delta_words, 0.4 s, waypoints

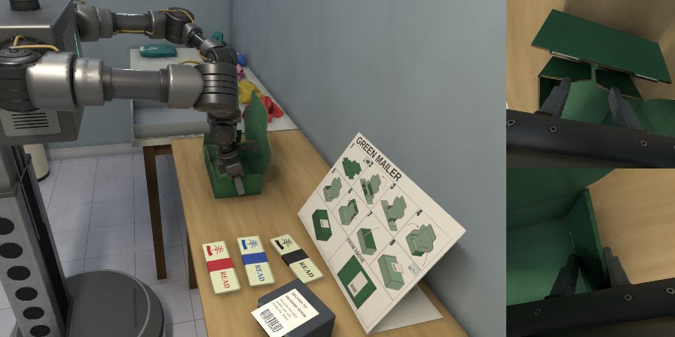R -10 704 1033, 27 96 5, 23 -1 -97, 36. L -69 651 1236, 6 99 -13, 96 -2 29, 55. Base. Camera 1529, 2 52 85, 100 -5 0

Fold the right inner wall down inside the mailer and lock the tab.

R right 3 down 2 near 5 ccw 1 close 10 L down 9 away 1 tipaway 0
